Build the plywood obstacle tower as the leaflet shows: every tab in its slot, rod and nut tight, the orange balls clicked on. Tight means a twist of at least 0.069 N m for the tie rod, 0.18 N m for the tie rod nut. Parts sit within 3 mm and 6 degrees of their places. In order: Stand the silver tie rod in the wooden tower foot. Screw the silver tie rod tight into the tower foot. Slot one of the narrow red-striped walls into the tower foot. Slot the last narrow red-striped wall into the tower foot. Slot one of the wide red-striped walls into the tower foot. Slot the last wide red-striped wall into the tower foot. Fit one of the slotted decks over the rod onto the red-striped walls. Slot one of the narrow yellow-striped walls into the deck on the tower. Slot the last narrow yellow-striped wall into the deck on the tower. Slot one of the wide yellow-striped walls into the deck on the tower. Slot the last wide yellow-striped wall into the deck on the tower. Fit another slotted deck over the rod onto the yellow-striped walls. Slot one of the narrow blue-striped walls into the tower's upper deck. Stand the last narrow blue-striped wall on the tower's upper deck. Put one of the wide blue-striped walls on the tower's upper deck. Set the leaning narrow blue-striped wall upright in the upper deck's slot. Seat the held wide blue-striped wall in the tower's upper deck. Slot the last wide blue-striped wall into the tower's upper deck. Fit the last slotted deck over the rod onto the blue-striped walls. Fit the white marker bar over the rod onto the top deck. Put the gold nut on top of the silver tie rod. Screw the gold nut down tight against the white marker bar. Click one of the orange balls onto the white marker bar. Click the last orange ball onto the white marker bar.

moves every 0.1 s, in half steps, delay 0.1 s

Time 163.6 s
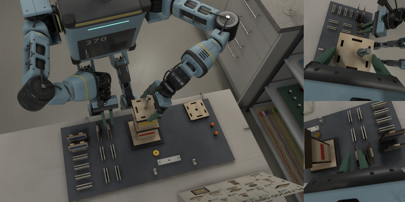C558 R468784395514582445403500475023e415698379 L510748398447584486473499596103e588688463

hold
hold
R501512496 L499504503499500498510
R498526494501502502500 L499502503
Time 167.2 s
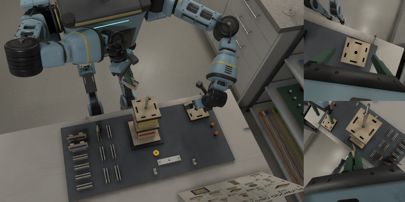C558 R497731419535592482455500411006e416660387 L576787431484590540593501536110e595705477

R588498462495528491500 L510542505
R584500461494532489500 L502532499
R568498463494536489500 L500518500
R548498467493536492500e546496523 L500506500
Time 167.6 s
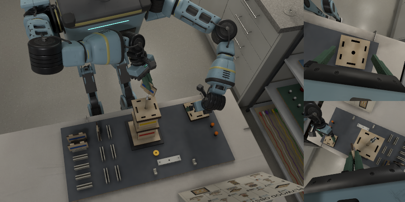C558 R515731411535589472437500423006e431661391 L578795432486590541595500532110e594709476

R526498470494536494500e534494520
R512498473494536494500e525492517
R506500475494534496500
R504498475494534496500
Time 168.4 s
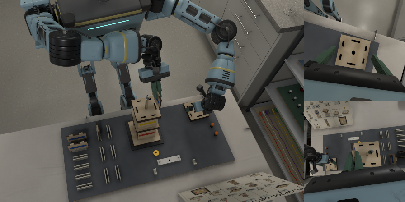C558 R521730399519584450406500465006e444660398 L578796432486590541595500532110e593709476

R496508489497516499500
R493516492
R495514497500502500500
hold
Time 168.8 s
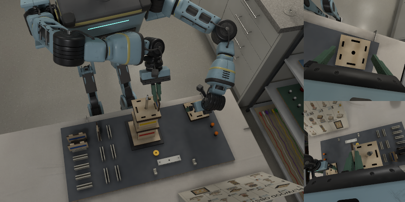C558 R520732397514583447403500475006e446661399 L578796432486590541595500532110e593709476

hold
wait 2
R498498501499500498500
R498502501
R498506501
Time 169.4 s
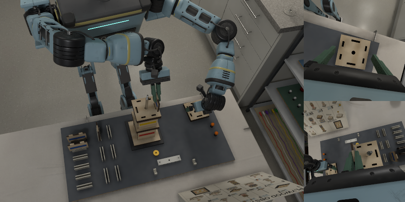C558 R520733398514583446403501475006e446661399 L578796432486590541595500532110e593709476

R500510500
R501510502e505502503
R501512502e506500504
R500510500
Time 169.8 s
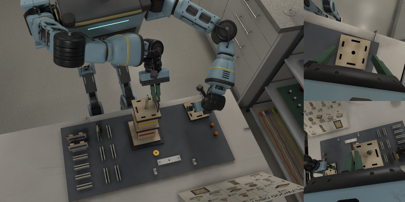C558 R520734398514583446403501475006e447662399 L578796432486590541595500532110e593709476

R500510500
R500508500
R500510500
hold
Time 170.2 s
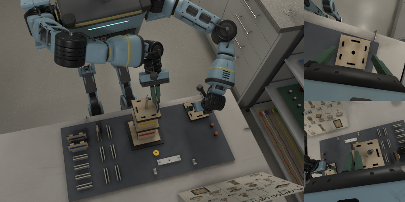C558 R520737398515583446403501475006e447663399 L578796432486590541595500532110e594709476

hold
R500502500500500500510
R500496500
R500484500
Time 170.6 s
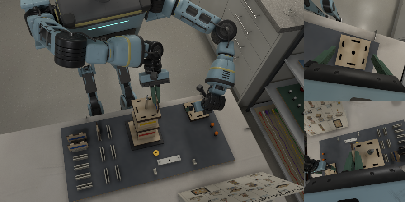C558 R520737398515583446403501475012e447663399 L578796432486590541595500532110e594709476

R500466500
R499448503
R497434509
R492422522e484456516
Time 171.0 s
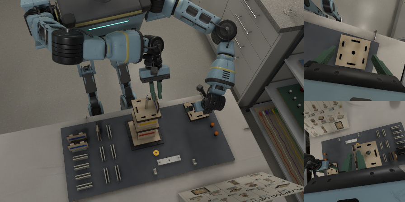C558 R520728398515583446403501475016e446660399 L578796432486590541595500532110e594709476

R485426530e483452518
R465456529
R444496517
R435538501
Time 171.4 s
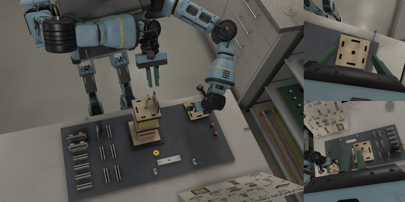C558 R515716404515583446403501475016e441651402 L578796432486590541595500532110e593709476

R435562488500500500506
R436576486
R436576486
R434576486e469528470
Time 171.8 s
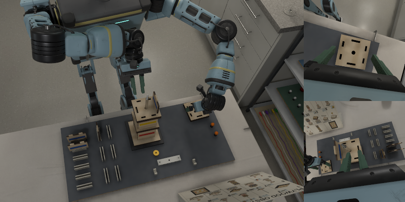C558 R500729402515583446403501475022e433654395 L578796432486590541595500532110e593709476

R435574484e470526474
R436574486
R436576486502500499500
R438574485502498499500
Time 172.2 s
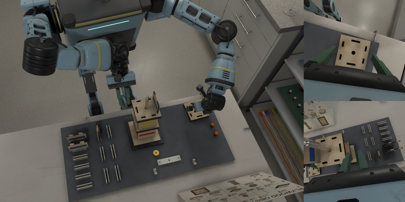C558 R486746399515583446403501475022e427661389 L578796432486590541595500532110e594709476

R436576486
R436576486
R436576486
R436574486e454566475
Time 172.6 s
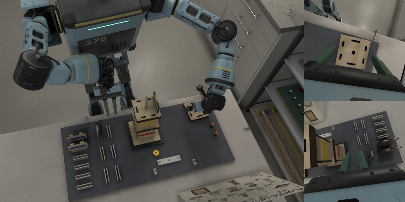C558 R472763396515583446403501474022e419671383 L578796432486590541595500532110e594709476

R440572484e432586472
R445568487e421596478
R453562491500500500500e423594490
R473546494e442574498
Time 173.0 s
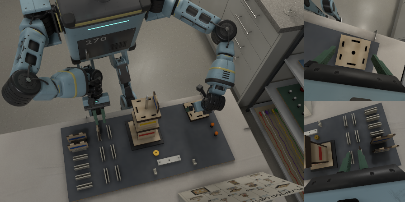C558 R459779393515583447403501474022e406689378 L578796432486590541595500532110e593709476

R491534497e467556503
R499518498
R502506499
hold
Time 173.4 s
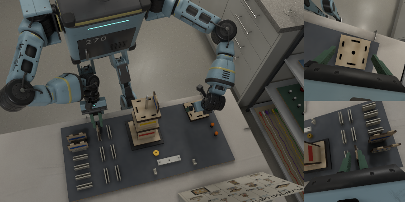C558 R456785392515583446403500474022e398701379 L578796432486590541595500532110e593709476

hold
R497510503e488522502
R491522505500502500500e479542505
R487534506e485546507
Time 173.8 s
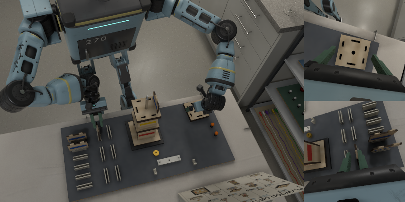C558 R456787393514583446403500474022e397703379 L578796432486590541595500532110e593709476

R490540508e488546508
R496536506e489544510
R499526503500502500500e491532510
R500514500e496516506
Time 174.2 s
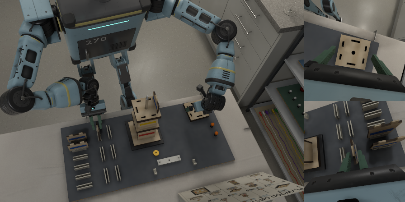C558 R454794394514583446403500475022e394713380 L578796432486590541595500532110e594709476

R500504500
hold
R500500500500500500478
hold
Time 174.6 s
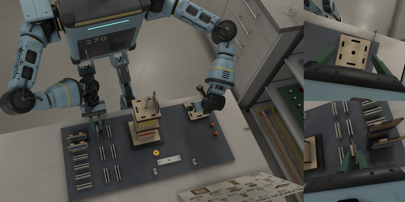C558 R454795394513583446403500476022e393715381 L578796432486590541595500532110e593709476

hold
hold
R500498500
R499486498
R499468498
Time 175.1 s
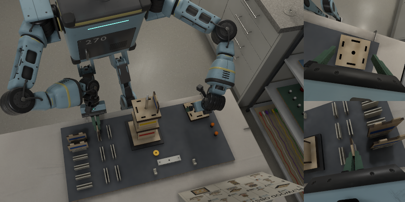C558 R454795394513583446403500476006e394715381 L578796432486590541595500532110e593709476

R498446501
R501430502
R515422499
R529420499
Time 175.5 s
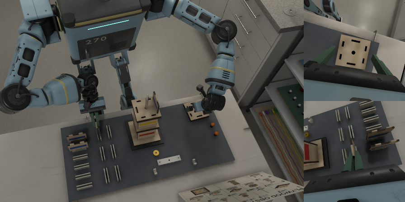C558 R454784394514583446403500476006e392708380 L578796432486590541595500532110e593709476

R546422499
R561426499e557452494
R567430499
R569430498
